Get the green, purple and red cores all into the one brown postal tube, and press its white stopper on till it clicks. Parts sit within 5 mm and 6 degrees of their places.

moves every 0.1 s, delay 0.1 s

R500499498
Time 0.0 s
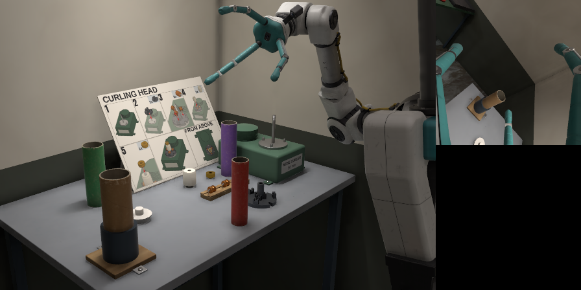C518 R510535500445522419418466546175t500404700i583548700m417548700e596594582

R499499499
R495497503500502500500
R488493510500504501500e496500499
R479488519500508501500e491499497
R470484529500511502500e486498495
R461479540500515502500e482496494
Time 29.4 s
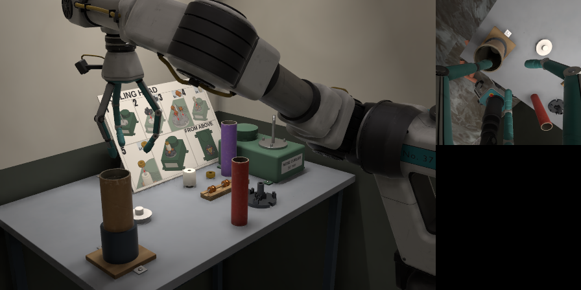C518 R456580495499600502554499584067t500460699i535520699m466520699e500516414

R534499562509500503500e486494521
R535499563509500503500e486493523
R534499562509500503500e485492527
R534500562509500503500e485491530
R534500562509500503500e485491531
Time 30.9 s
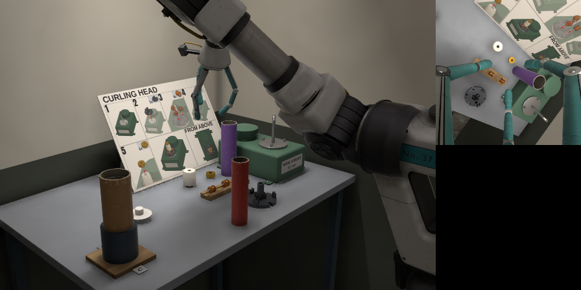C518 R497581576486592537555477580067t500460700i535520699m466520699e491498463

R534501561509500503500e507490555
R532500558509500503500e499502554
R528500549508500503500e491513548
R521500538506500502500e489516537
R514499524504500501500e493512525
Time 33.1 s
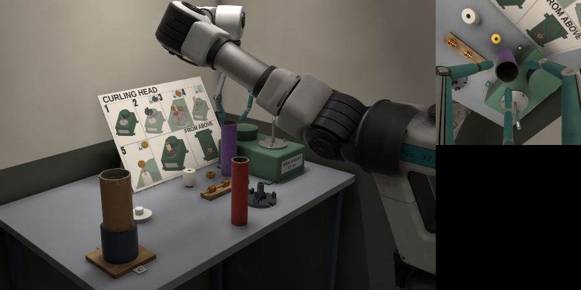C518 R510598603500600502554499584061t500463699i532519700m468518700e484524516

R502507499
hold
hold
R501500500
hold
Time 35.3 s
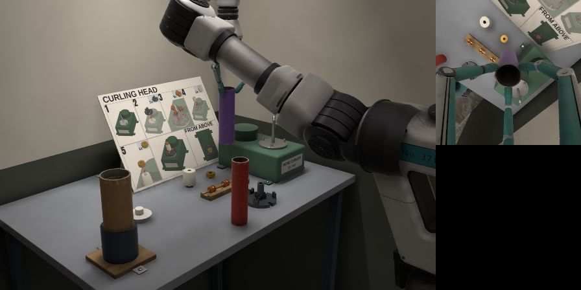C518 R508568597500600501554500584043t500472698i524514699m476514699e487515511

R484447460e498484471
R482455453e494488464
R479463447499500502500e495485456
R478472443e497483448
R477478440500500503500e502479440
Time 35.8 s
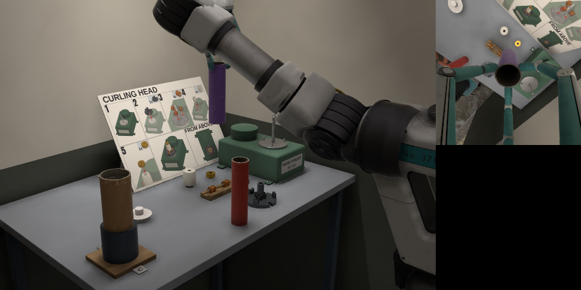C518 R499550578498600501554500584043t500472698i524514699m476514699e486507493

R476485438500500503500e506480436
R476490437500500503500e507485436
R476495437499500503500e509489437
R475497438e510493438
R475499438500500502500e514494439
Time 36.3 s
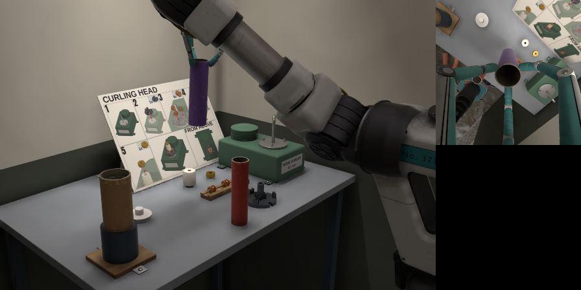C518 R488546551494600501554502584043t500472698i524514699m476514699e489500464

R475499437500500503500e515498441
R475499436500500503500e515503443
R475499437500500503500e520502445
R475499437499500503500i482492495m518491495e520505448
R476499437499500503500e519509451
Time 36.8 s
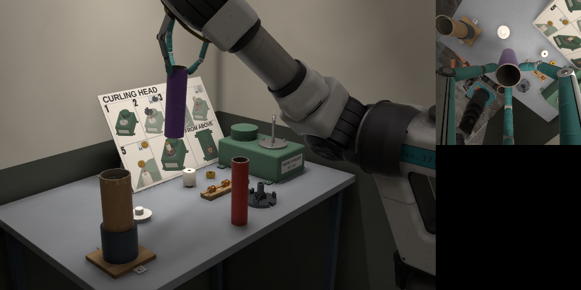C518 R476546525491600502554503584043t500472698i524514699m476514699e497500438

R476498437499500503500e523507454
R475499437500500503500e523509456
R475498437500500503500e521513458
R476499437500500503500e516518462
R475499439e513520466
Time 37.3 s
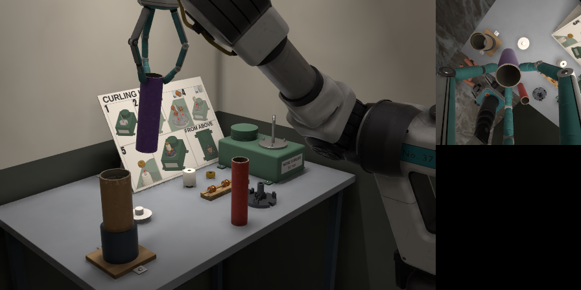C518 R464546498487599502554505584043t500472698i524514699m476514699e507505419

R477499443499500502500
R481500452499500502500
R487503465
R492504478
R497503489
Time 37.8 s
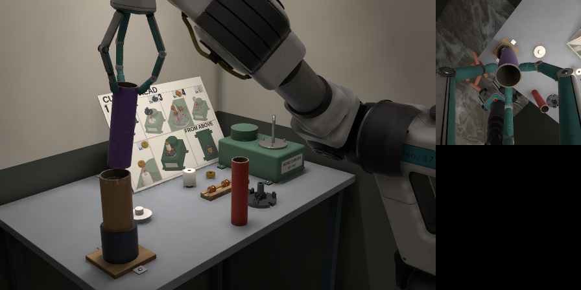C518 R456547480485599502554506584043t500472698i524514699m476514699e511512408

R500500496
hold
hold
hold
R502507501
R501514501499500501500
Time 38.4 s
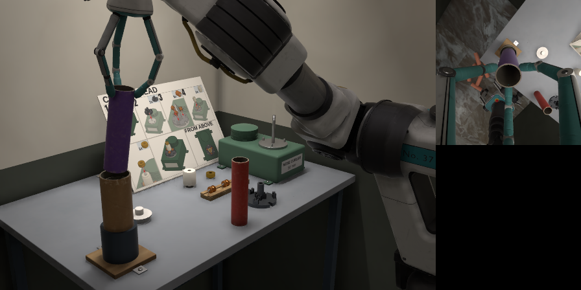C518 R455548478484599501553507584043t500472698i524514699m476514699e511512408

R499518501
R498516501e496507498
R501511501e498505498
R505507500
R506503500500500499500
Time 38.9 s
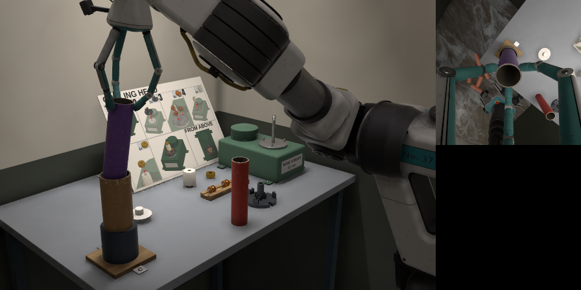C518 R455555479484599501553508584043t500472698i524514699m476514699e511515406

R504502500500500498500
R497502500500500495500
R491503500500500493500m519492495
R485504501500500491500e485496515
R483506501500500491500e487492517
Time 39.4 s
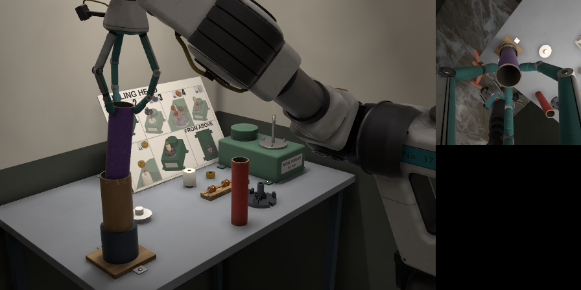C518 R453556479491600501554504584043t500473698i524515699m476515699e507515409

R485512501499500492500e487495515
R489521501500500494500
R493534500500500497500
R497544499
R501550500e492523491
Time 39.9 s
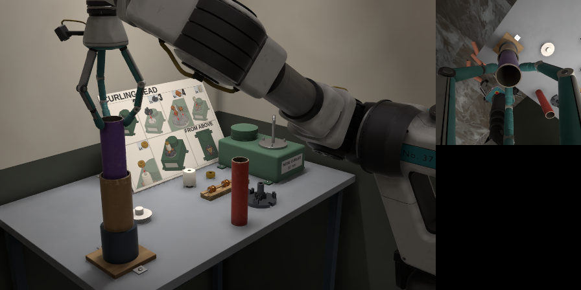C518 R448567479500600500554500584043t500473698i524515699m476515699e503518411

R502551500
R502547500
R502539500
R502528500
R502518500
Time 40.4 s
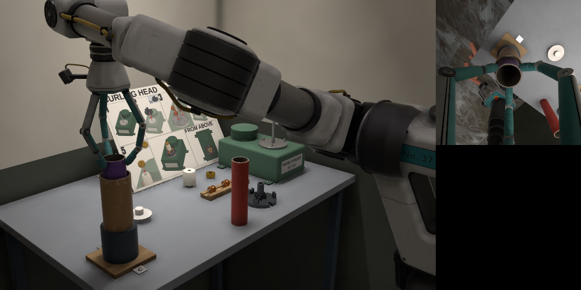C518 R448586479500600500554500584043t500473698i524515699m476515699e501527406

R502509500
hold
hold
Rt500510498i482492495m519490494
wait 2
Rt500505499i491496498m510495498
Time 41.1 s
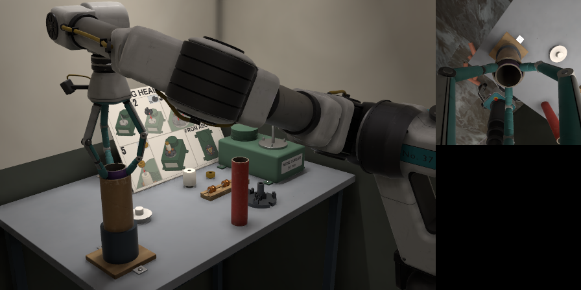C518 R449589479499600500554500584043t500472698i524515699m476515699e501528406

Rt500501500i500499500m500501500
Rt500499500i501500500m499501500
Rt500498500i501501500m499501500
Rt500498500i501501500m499501500
Rt500498500i502501500m498501500
Rt500495500i504502500m493503500
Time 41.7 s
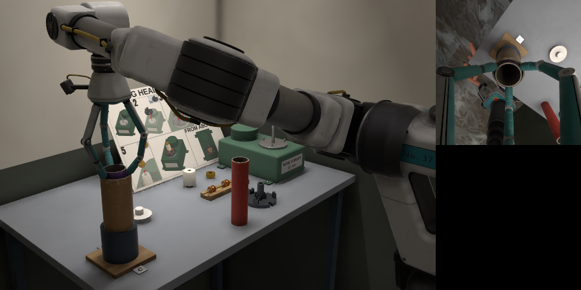C518 R448589479499600500554500584049t500469699i527516699m474516699e501528406

Ri504502500m493503500
Rt500496501i503502500
Rm499500500
R504492501
R507480504e500490506
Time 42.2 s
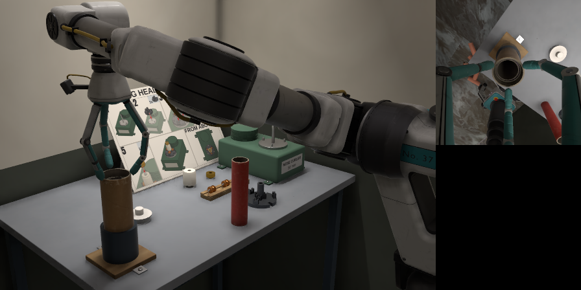C518 R449588479499600500554500584060t500464700i531518699m468519699e501528406

R518473510500500501500e505482506
R533475520500500504500
R547483528500500507500
R555492533500500509500
R557497534500500510500e511481503
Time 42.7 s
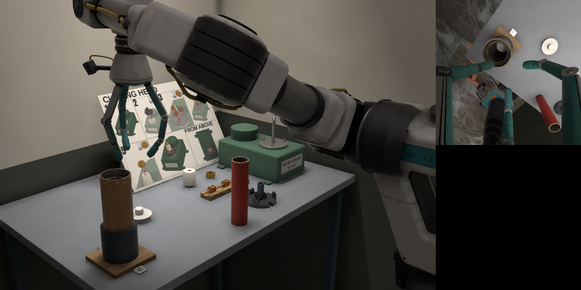C518 R461580487492600500554504584060t500464700i531519699m468519699e505520407

R558500534501500510500e511478507
R558500535501500510500e510473513
R559500535501500510500e508470518
R558501535501500510500e506467526
R558501535501500510500e507463531
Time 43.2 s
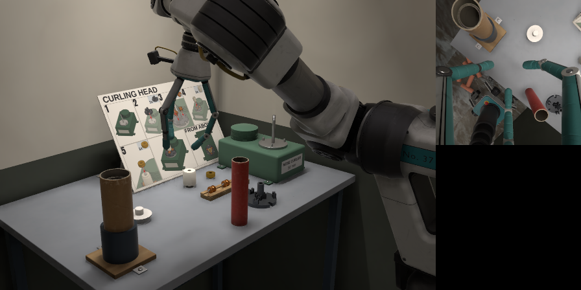C518 R484581502477597500552512584060t500464700i531519699m468519699e510508413

R558501535501500510500e509459538
R558501534501500511500e513455546
R556501533501500510500e517455550
R552501531500500509500e520457552
R544502525500500507500e515468547
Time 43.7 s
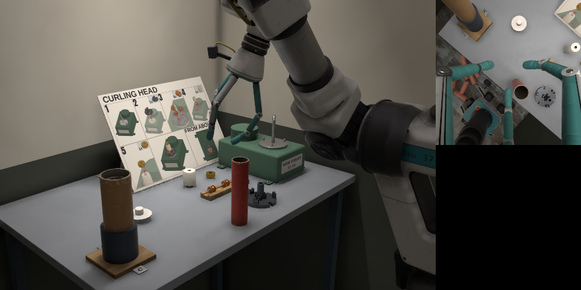C518 R506581516461592501549520585060t500464700i531519699m468519699e518488432

R533501519500500505500e502482538
R522501512501501503500e492494526
Re490500514
hold
R503499500500500500500
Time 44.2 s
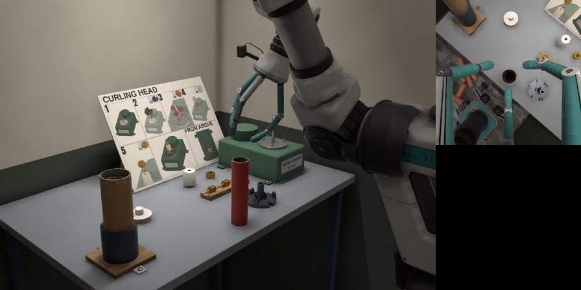C518 R515582522457590501549522584060t500464700i531519699m468519699e518483442

hold
hold
R500505500500500494500t500503500i498499500m502499500
R498511500500500488500i497498500m504498500
R497516500500500483500t500508498i491494498m510494498
R496519500500500481500t500501500i500499500m501499500
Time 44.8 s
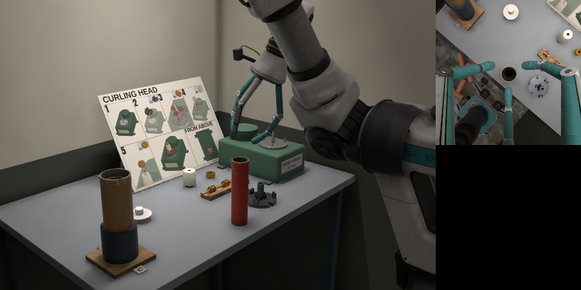C518 R515585521467594501551517584050t500468699i527516698m473516699e511488441

R498520501499500481500t500498501
R498520501499500481500
R498522500499500481500t500499500i501501501
R498523500500500482500
R499521500500500487500
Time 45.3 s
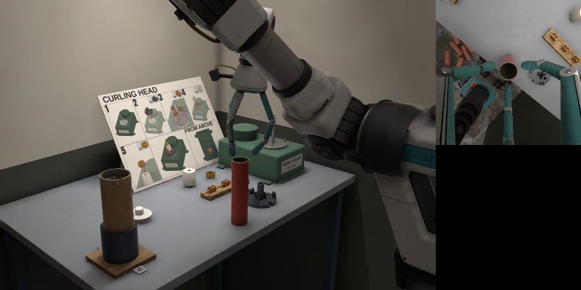C518 R515595522494600500554503584054t500467700i529517700m471517699e495503438

R501517500
R502511500
R502507499e498502502
hold
R501501500
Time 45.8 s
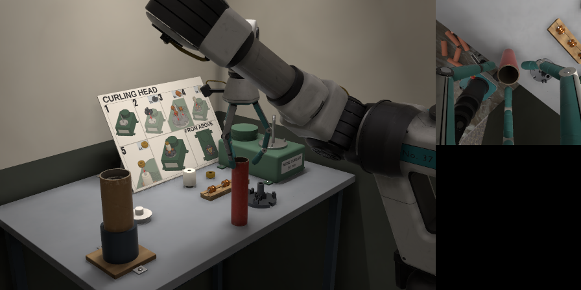C518 R515600521500600500554500584054t500467700i529517700m471517699e491507438

hold
hold
hold
Rt500503500i497498500m502499500
Rt500508500i492496500m507496500
Rt500501500i498499500m501499500
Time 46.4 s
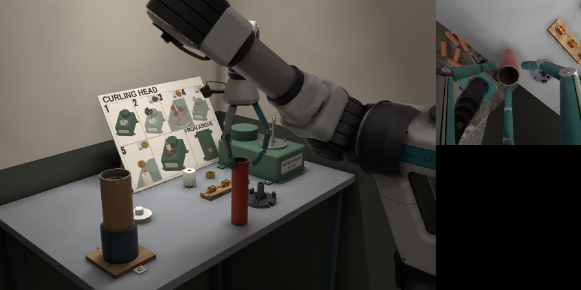C518 R515600522500600500554500584050t500469700i527516700m472516699e492506438

Rt500506499i493496498m507496499
Rt500503500i498498500m502499500
Rt500504500i496498500m504498500
hold
Rt500507498i490494497m510494497
Rt500512496i484490494m516491494
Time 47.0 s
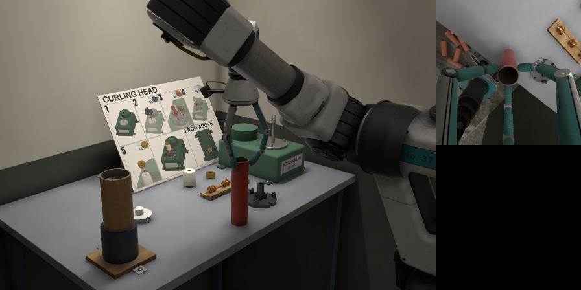C518 R515600522500600500554500584038t500474699i522513700m477513699e492506438

Rt500513496i483490494m517490494
R502497500
R502485499
R501469499
R499452498t500511497i484491495e513493487
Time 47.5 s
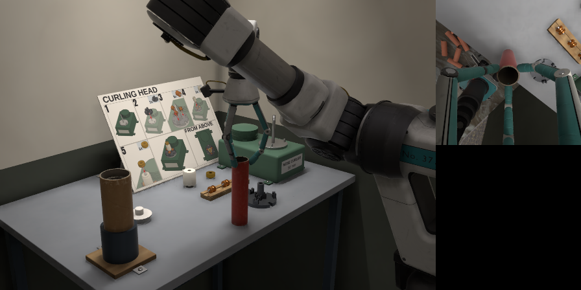C518 R515598522500600500554500584036t500476699i521512699m479513699e493506437

R497441497e516490486
R494436494e517491485
R490435491e516493485
R485437487500500501500e516495484
R479440483500500502500e515496485
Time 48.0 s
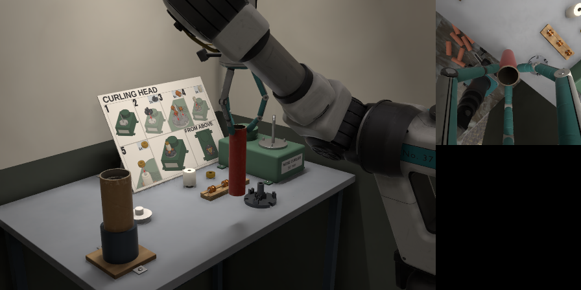C518 R512574519500600500554500584036t500476699i521512699m479513699e500502429

R473445479500500503500e514499484
R468450474500500504500
R462458470500500504500
R457465466499500505500e506509482
R454474465499500505500i483492494m515490495e512505481
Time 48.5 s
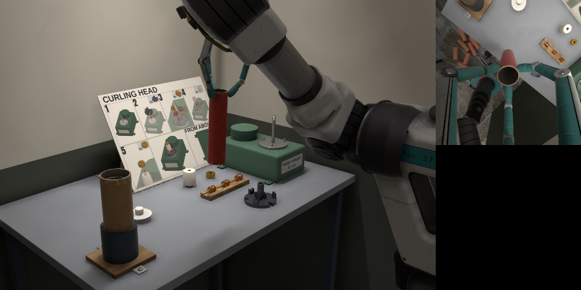C518 R498553509496600501554501584036t500476699i521512699m479513699e506504421

R452480463499500505500e517502481
R451487462500500505500e513506481
R450491461500500505500e506511483
R449495461500500505500e500516484
R449498461499500505500e497517487
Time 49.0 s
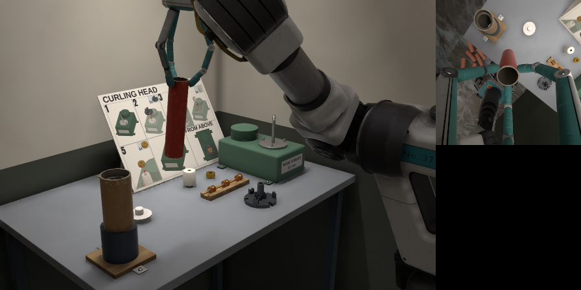C518 R476546494490599501554504584036t500475699i520512699m478512699e510507413

R452499463499500505500e500512489
R457500467499500504500e506504492
R468501474i485491495m517491495e506500495
R478503482e503502496
R488503490500499502500
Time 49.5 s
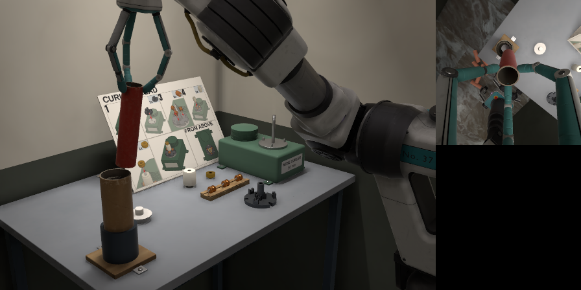C518 R457546480486599501554507584036t500476699i520512699m478512699e512510409

hold
hold
hold
R501506501
R499513502499500500500
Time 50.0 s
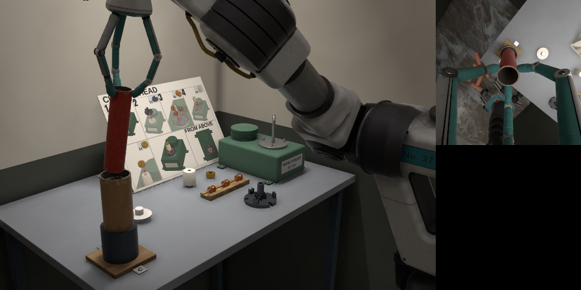C518 R455547478484599501553508585036t500476699i520512699m478512699e512510408

R498517502
R498516501
R502511500
R506507499
R507504500500500499500
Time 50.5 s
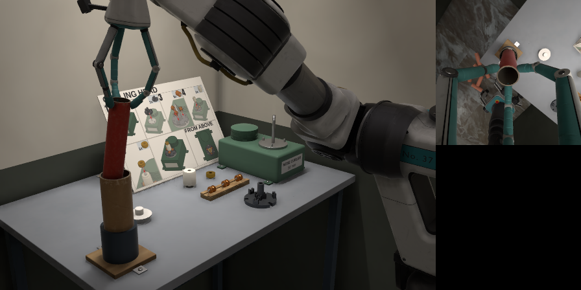C518 R454554479485599500553508584036t500476699i520512699m478512699e511513407

R505502500500500497500
R498502500500500495500
R492503501500500493500e486500511
R486504501499500492500e485496515
R483506501499500491500e486493518
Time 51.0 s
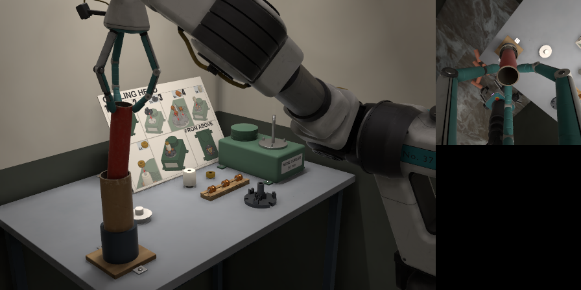C518 R454556479491600500553505584036t500476699i520512699m478512699e508513410

R485513501499500492500e485498515
R488522500500500494500e485507508
R493534500e487514500
R498543500500500499500e490520493
R501550500e490524491
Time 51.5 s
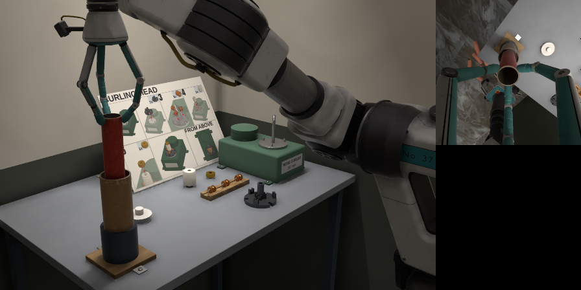C518 R448565479500600499554501584036t500476699i520512699m478512699e503515412

R502552500e490527490
R502548500e491524492
R502540500
R502528500
R502518500
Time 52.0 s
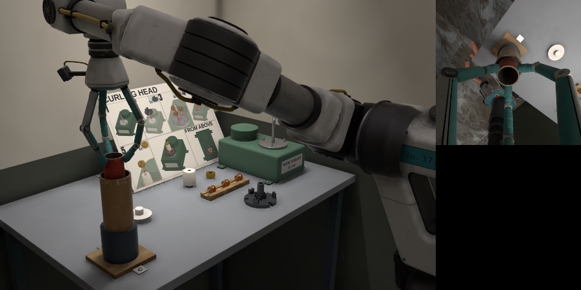C518 R448585479501600499554501584036t500476699i520512699m478512699e501524408

R502509500
hold
hold
hold
Rt500508498i488493496m513493496
Rt500503499i496498499m504498499
